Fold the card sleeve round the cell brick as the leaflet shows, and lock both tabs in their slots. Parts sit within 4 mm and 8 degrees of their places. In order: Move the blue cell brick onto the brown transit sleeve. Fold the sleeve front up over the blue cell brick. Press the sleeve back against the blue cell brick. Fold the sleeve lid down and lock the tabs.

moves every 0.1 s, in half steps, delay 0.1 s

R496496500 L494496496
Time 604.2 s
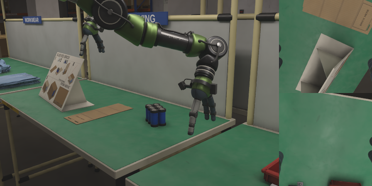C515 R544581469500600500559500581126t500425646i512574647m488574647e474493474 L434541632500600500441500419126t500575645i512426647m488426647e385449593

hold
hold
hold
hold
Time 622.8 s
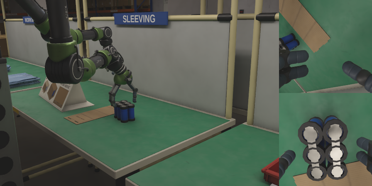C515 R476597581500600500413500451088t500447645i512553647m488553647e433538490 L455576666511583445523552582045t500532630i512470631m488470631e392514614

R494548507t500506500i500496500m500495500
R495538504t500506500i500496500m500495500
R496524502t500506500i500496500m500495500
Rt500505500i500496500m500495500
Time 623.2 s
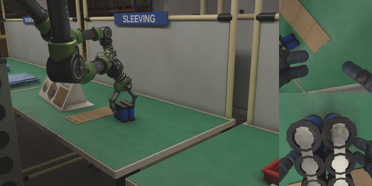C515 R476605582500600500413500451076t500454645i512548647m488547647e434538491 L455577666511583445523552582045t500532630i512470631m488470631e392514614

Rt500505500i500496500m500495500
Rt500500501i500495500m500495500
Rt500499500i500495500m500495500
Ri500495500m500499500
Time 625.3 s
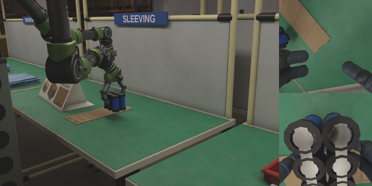C515 R459592587501600501423501436065t500458645i512541647m488541647e433538490 L455576666511583445523552582045t500532630i512470631m488470631e392514614

R456484510
hold
hold
R498494496
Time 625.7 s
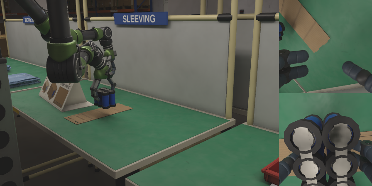C515 R452590589500600500424501435065t500458645i512541647m488541647e433538491 L455577666511583445523552582045t500532630i512470631m488470631e392514614

hold
R495496498
R474498496
R449504493
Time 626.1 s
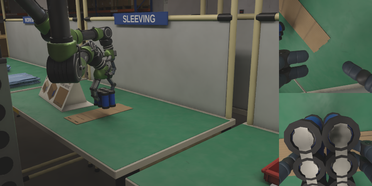C515 R451590589500600501424501435065t500458645i512541647m488541647e433538491 L455577666511583445523552582045t500532630i512470631m488470631e392514614

R419510488
R396514485
R390518485
R392522487
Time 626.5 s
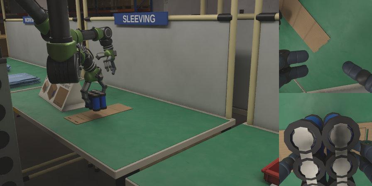C515 R436593587501600501424501435065t500458645i512541647m488541647e432538490 L455577666511583445523552582045t500532630i512470631m488470631e392514614

R408530489499500503500
R426534490
R451536492
R474532494
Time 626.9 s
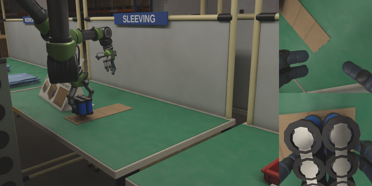C515 R422600586500600500424500435065t500458645i512541647m488541647e431538491 L455577666511583445523552582045t500532630i512470631m488470631e392514614

R490528496
R497526497t500528494i500477496m500477496
R499518498t500510499i500492499m500492499
R499510498t500499500i500501500m500501500
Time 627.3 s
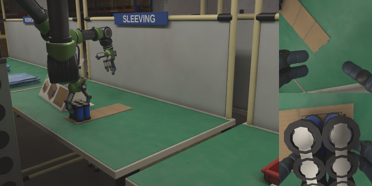C515 R421604586500600500424500435066t500458645i512541647m488541647e431538492 L455576666511583445523552582045t500532630i512470631m488470631e392514614

Rt500498500i500502500m500502500
Rt500497500i500503500m500503500
Rt500497500i500504500m500504500
Rt500491500i500509500m500509500
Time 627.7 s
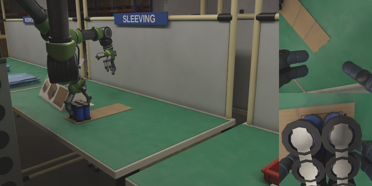C515 R421605586499600500424500435073t500454645i512545647m488545647e431538492 L455577666511583445523552582045t500532630i512470631m488470631e392514614

Ri500507500m500507500
Rt500495501
hold
hold
R501500497
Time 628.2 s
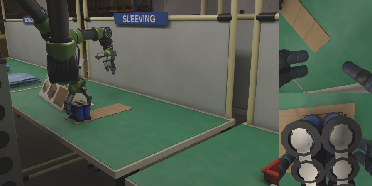C515 R421606586499600500424500435087t500447646i512551647m488551647e431538492 L455577666511583445523552582045t500532630i512470631m488470631e392514614

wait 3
R501476497
R499452498
R499422498 L500498496
R499412498499502503500 L501500493503500501500
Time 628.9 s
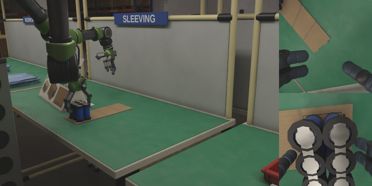C515 R421599586499600500424500435087t500447646i512551647m488551647e431538491 L455577666511583445523552582045t500532630i512470631m488470631e392514614

R502428499495508513500 L507510482503502503500
R504458500489516526500 L514520470502504506500
R509482505486520534500 L521528461503506507500
R515490511484520539500 L523532458505508507500
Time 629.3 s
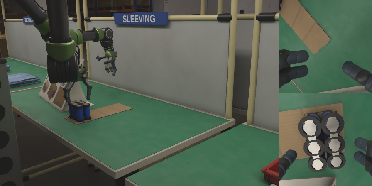C515 R421590586488599496420488441087t500447646i512551647m488551647e431538493 L456579663508584446523551583045t500532630i512470631m488470631e393514612

R522494517485516541500 L525534455506508508500
R531494522486514545500t500496500i500505500m500505500 L524534453508510508500
R539494527490512543500t500487500i500513500m500513500 L522532454508510508500
R547492530494510544500t500480500i500521500m500521500 L520532455509510507500
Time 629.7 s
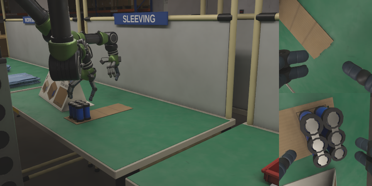C515 R425589590463592490421463450098t500442646i512557647m488557647e432537500 L460585656501586449525549583045t500532630i512470631m488470631e396516608

R558492530498508542500t500485500i500514500m500514500 L518532455509510507500
R568492532503506542500t500491499i500509499m500509499 L518532455509510507500
R576494531507506543500 L518530455509510507500
R583496528511506541500 L519530457511510506500
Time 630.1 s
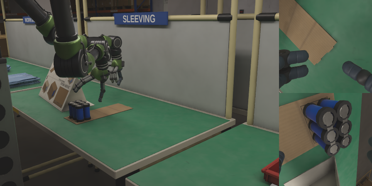C515 R435588595441580492431445453126t500426646i512573646m488573646e437536507 L463591649494588453528546584045t500532630i512470631m488470631e398517603

R588498524514508540500t500499500 L517530458513510505500
R593500520516510539500i500501500m500501500 L515530459512510504500
R597502514520512537500 L515530459512512504500
R599504508524514536500 L516528461512512502500
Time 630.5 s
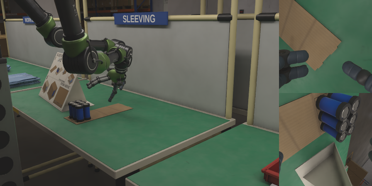C515 R450588599423564502443434451126t500425645i512574646m488574646e445534512 L466597642489591460532541585045t500532630i512470631m488470631e399519598

R597508498527516532500 L516530461512512502500
R595512493528518531500 L516530461513512501500
R587516485528522530500 L515530459513512499500
R580520479528526530500 L515530459512512497500
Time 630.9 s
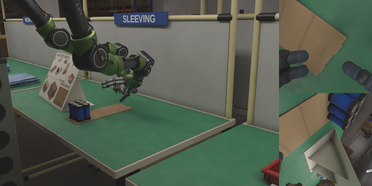C515 R466589599414547519451432445126t500425646i512574646m488574646e453532513 L469602636486594468538535586045t500532630i512470631m488470631e400520594

R566524472526528530500 L514530462512512497500
R554528469524530531500 L514530462511510495500
R535532466521530530500 L512532462511510495500
R518536466518530527500 L513532464508510494500
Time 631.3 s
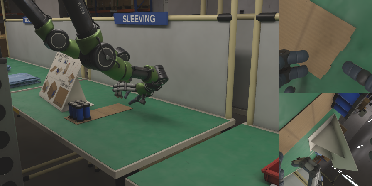C515 R477593595412527539455431443126t500425646i512574646m488574646e459531511 L472607630486596475544529585045t500532630i512470631m488470631e399522589

R502532480512522519500 L507534475507508495500
R491526495 L503534486
R488518507 L498532496
R488514512500500500500 L498526501
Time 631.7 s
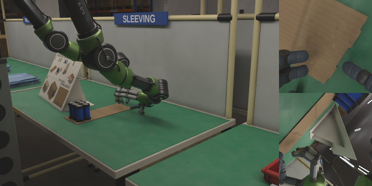C515 R477598593414517548455430444126t500425646i512574646m488574646e460531509 L473613627487597478548525584045t500532630i512470631m488470631e400522588

R490508508 L498516501
hold
hold
Lt500502501
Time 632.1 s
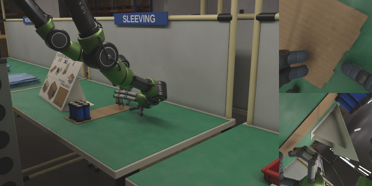C515 R476599594414517548455430444126t500425646i512574646m488574646e460530511 L473615627488597479548525584043t500530629i512470631m488470631e401521588

hold
Lt500503501
Lt500503502
hold
R498498501 Lt500504502
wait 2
L491502495t500494501i500508500m500508500
L488500492t500499500i500501500m500501500
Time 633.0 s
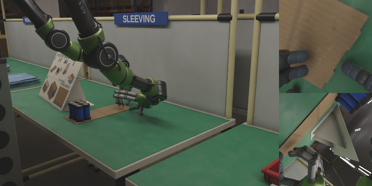C515 R476599595414517548455430444126t500425646i512574646m488574646e460530511 L473615627488597479548524584042t500530629i512471631m488471631e401521588

L485500491t500497499i500502499m500502499
R497498499 L488500492t500497499i500502499m500502499
hold
Li500502500m500502500
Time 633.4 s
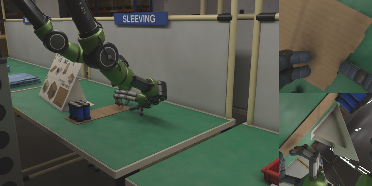C515 R476599595414517548455430444126t500425646i512574646m488574646e460530511 L472615626488597478548525584036t500527629i512475630m488475630e399523587

hold
Lt500497499
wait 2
L497494497
R498498501 L496486495
L494476496
L494466496
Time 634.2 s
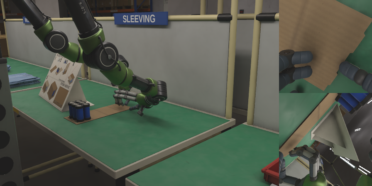C515 R476599595414517548455430444126t500425646i512574646m488574646e460530511 L472614626487597478548525584035t500527629i512475630m488475630e398523587

R496496502 L493458494
R493496505 L491450493
R483498516 L490446491
R472500527 L490448491
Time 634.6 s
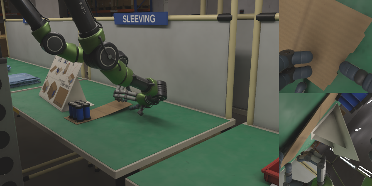C515 R475599595414517548455430444126t500425646i512574646m488574646e460530511 L472607626488597478548525584035t500527629i512475630m488475630e395526585

R459500543 L490454491
R449496554 L490462491
R449490554
R455486547 L494488496
